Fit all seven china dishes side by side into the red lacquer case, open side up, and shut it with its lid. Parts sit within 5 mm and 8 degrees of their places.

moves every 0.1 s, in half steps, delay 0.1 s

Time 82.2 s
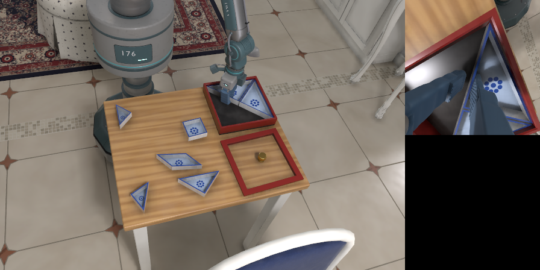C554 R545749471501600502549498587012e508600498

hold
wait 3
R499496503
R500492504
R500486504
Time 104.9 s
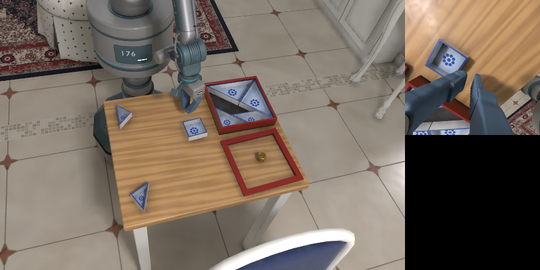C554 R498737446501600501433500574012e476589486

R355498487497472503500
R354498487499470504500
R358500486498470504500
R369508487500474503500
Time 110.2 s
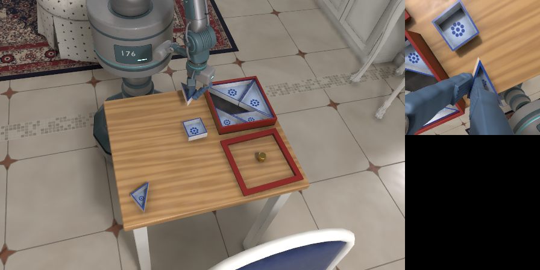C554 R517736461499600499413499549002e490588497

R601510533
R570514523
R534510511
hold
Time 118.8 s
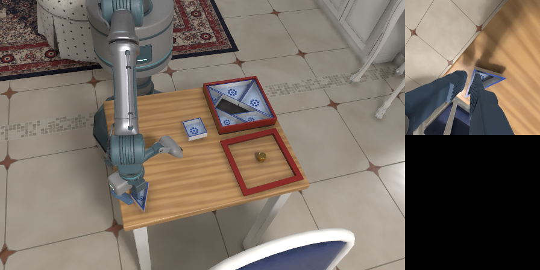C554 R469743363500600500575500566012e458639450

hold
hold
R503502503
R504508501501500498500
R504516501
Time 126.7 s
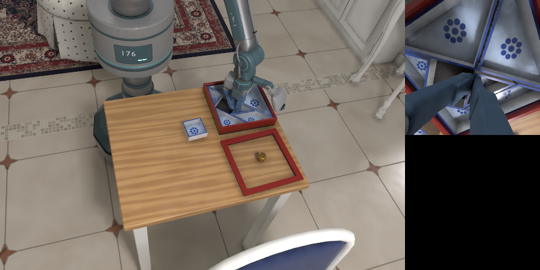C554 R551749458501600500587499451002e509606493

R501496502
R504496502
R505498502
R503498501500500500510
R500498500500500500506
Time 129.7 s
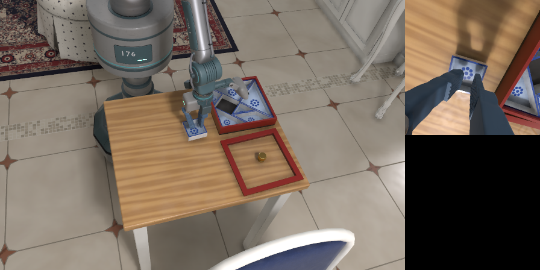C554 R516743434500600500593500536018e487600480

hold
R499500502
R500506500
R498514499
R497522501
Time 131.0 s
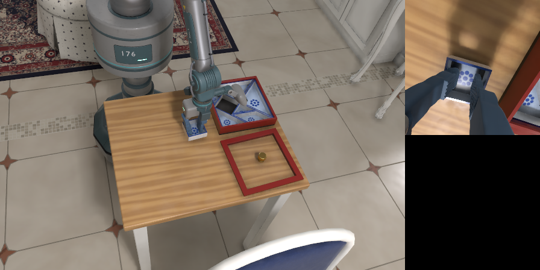C554 R516751434500600500593500536029e489605477

hold
R499496502
hold
hold
R499498502
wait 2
R499488502
R499474502
R500448504500502500500
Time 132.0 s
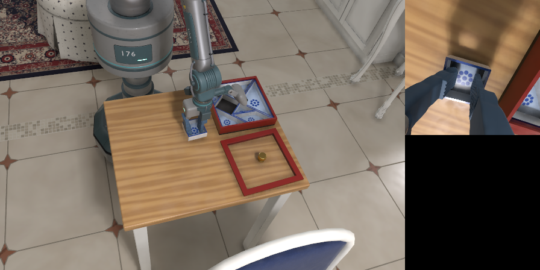C554 R517750434500600500593500536029e489604478

R505430508500508500500
R525432524500524500500
R548448543500542500500
R573472562500562500500
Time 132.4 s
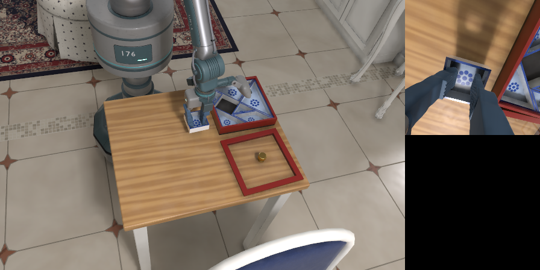C554 R520738437500600500597500525029e489596485

R587488573500576500500
R591500579500580500500
R588504574500576498500
R568508558500560498500
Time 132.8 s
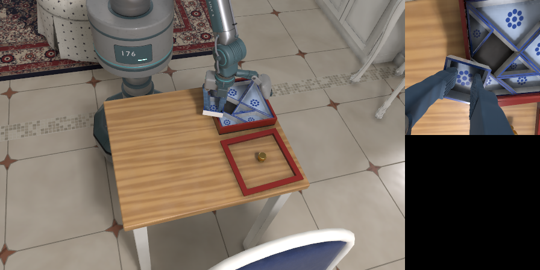C554 R537737451499600500597501475029e499596494

R545512540501540497500
R520510520501520497500
R506502508
hold
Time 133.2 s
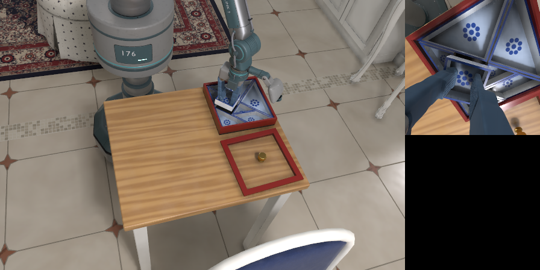C554 R546739458500600500587500451029e503598496

R498496501500500500500
hold
hold
hold
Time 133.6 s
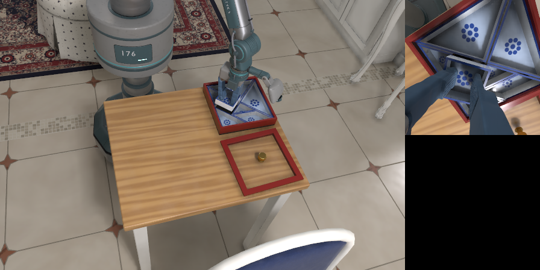C554 R546739458500600500587500451029e503598496

R498496501499500498500
R500498500497500495500
R500500500496500493500
R498506501496500493500
R498508501
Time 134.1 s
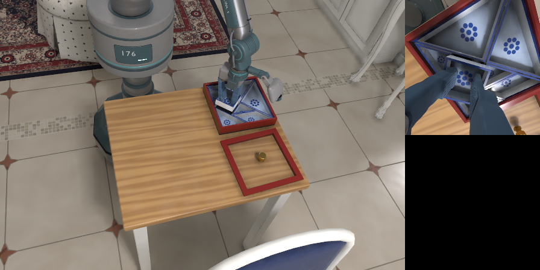C554 R546740458503600499587496451029e502597496

R497510502498500497500
R498508501498500497500
R497506502
R497502502499500498500
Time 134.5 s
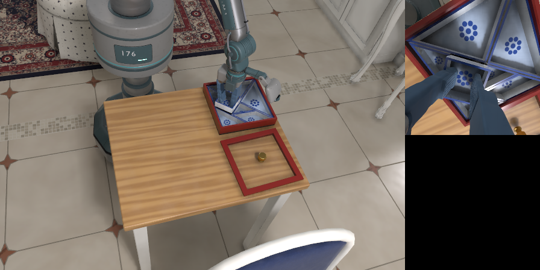C554 R546742458506600497587494451029e503598496

R496502505501500502500
R496504505504500507500
R498506501505500509500
R498508501504500507500
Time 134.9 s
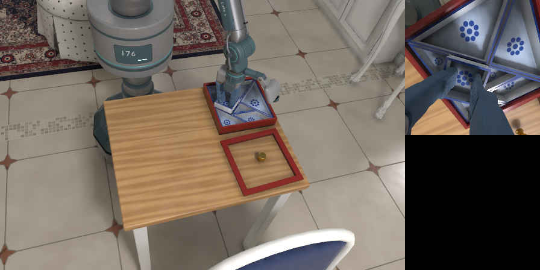C554 R546743458503600499587497451029e504600495

R498506501501500506500
R497508502
R498508501500500500500
R498510501
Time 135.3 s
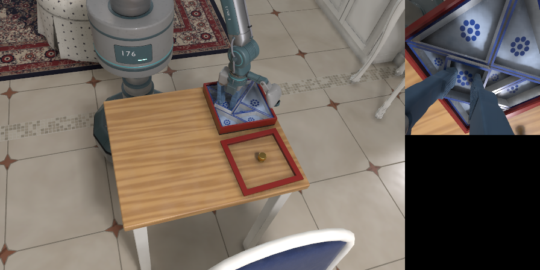C554 R546746458499600500587501451029e506602494

R498508501
R498508501
R498508501
R498510501
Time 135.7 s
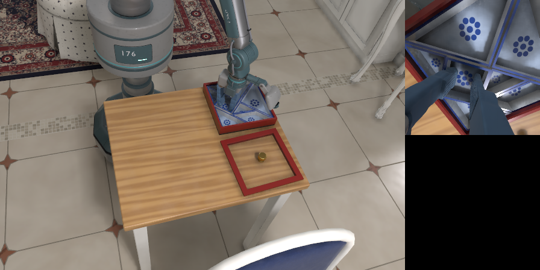C554 R546748458500600500587500451029e506603493

R498508501
hold
R498498501
hold
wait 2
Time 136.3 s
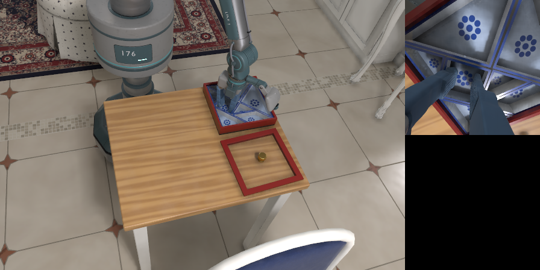C554 R546749458500600500587500451029e507604493

hold
hold
R497498504500500500490
R496498505
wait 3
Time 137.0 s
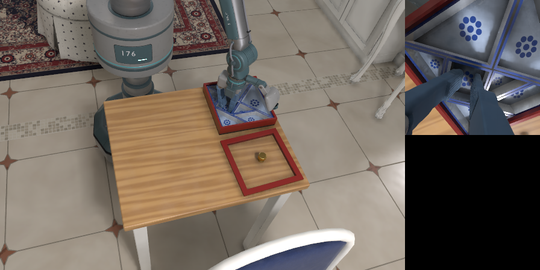C554 R545749458500600500587500451019e507604493

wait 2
R497496502
R497492502
R497484502
R498472501
R501454497
R505440488499500498521
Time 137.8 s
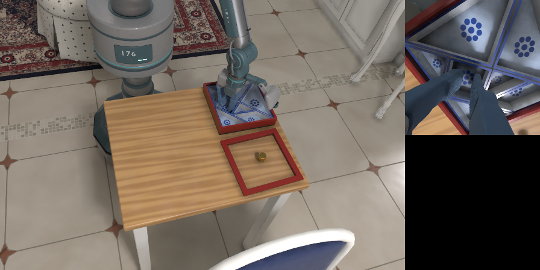C554 R545746458500600500587500451019e505601494

R520450459
R537472427498500497500
R555494393498500497500
R565498376496500493500
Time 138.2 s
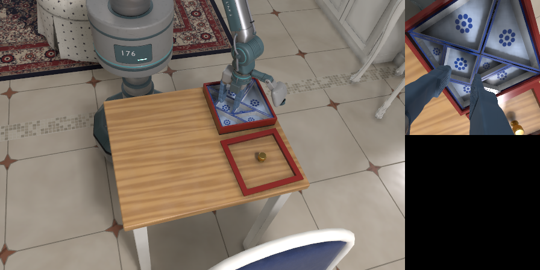C554 R550738448502600499587498451040e504603491

R568496368496500493500
R567496368495500491500
R567498367493500492500
R565502376493500492500
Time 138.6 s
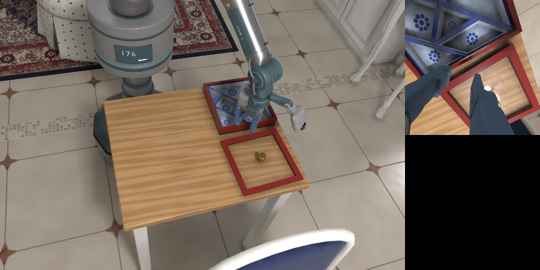C554 R564738422505600498587494451040e508621479

R553508399494500494500
R537512428496500493500
R519508464
hold
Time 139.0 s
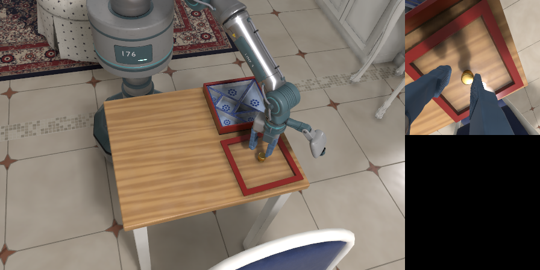C554 R574740403509600496587491451040e510640473

R498496501
hold
R498498501
R499500503
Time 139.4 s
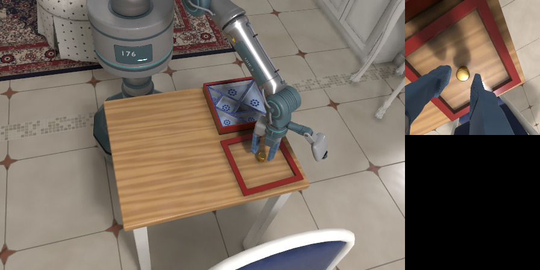C554 R574740403509599496587490451040e510640473

R499502503
R500508504
R499516503
R499520503
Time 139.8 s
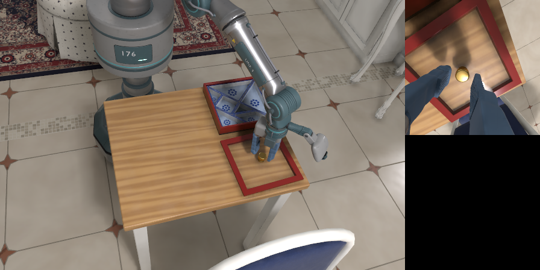C554 R575742403509599495587489451040e511641473

R497520502
R497514502
R497510502
R497504502500500500486
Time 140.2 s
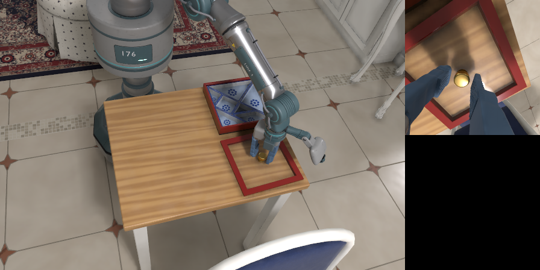C554 R575746403509599495587489451040e511644472

R495500503
hold
R498496504
hold
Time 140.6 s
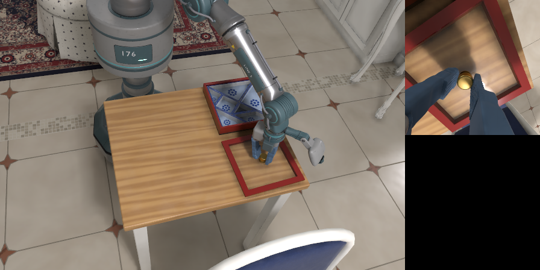C554 R574747403509599496587490451027e511644472

R498496504500500500490
R498496504499500498490
R498496504499500498490
hold
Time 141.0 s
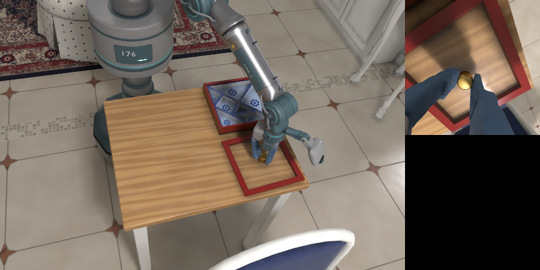C554 R574747403510599495587489452026e511643472

hold
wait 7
R498486504
R498474504
R497446502
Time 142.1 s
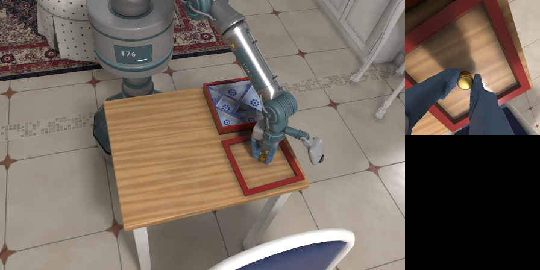C554 R574746403510599495587489451026e511641473

R496424505
R491422517
R489438537501502502500
R478466570
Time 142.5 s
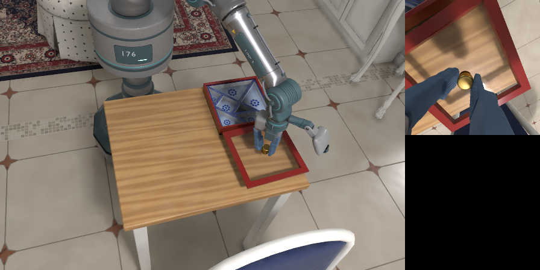C554 R573733406510599495586489451026e509630476

R471484600500502500500
R462494625500502500500
R458492632501504502500
R458494635
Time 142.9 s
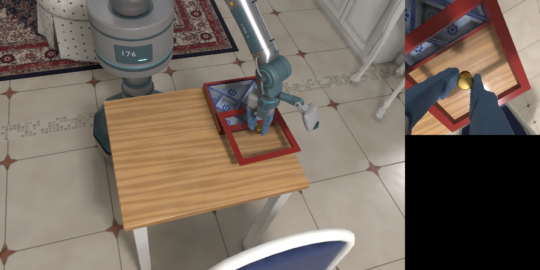C554 R567731428510599494585488449026e506609487

R458496634
R461498630501502502500
R463500619503504501500
R471506594
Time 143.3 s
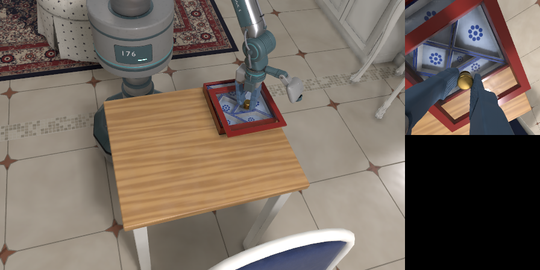C554 R559732454510599493584488448026e504596499

R481510562
R489508531
hold
hold
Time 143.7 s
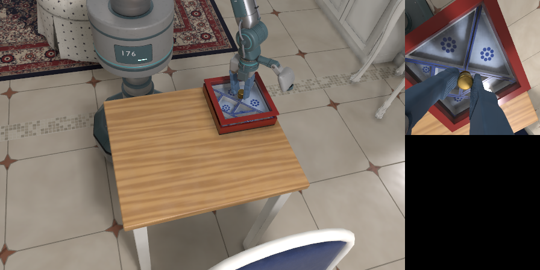C554 R557734462510599494584489447026e504594502

hold
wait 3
R499500503
R499504503
R498508501
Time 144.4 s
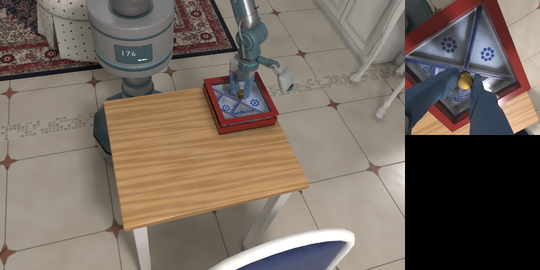C554 R557734462510599495584489447026e504595502

R498508501
R497508502
R497508502
R497508502
